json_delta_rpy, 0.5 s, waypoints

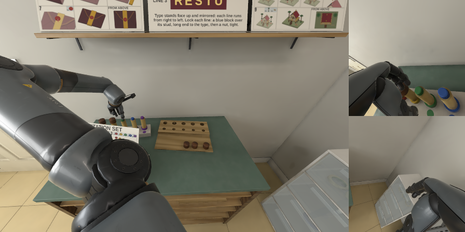R 543 -206 431, 0 0 -100, 100 0 0, 96, tips 17 -13 122, 29 106 123, 6 107 125, -18 107 121. L 195 747 190, 2 2 -100, 17 -99 -2, 47, tips 16 -15 123, 26 -78 125, 6 -78 125, -13 -40 66. Base. Head 52 37. Camera 103 68 635, 49 63 -60, 79 -62 0

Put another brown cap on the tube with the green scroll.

{"right": {"position": {"x": 0.6, "y": 0.6, "z": -0.4}}, "left": {"position": {"x": 122.7, "y": -155.5, "z": -43.0}, "rotation": {"roll": -0.6, "pitch": 0.7, "yaw": -3.8}, "thumb": {"thumb_x": 0.0, "thumb_y": -0.1, "thumb_z": 0.0}, "index": {"index_x": 0.1, "index_y": 0.0, "index_z": 0.0}, "middle": {"middle_x": 0.0, "middle_y": 0.3, "middle_z": 0.0}, "ring": {"ring_x": -0.1, "ring_y": -0.1, "ring_z": 0.4}}, "base": {"forward": 0.1, "left": 0.1, "turn_left": 0.0}}
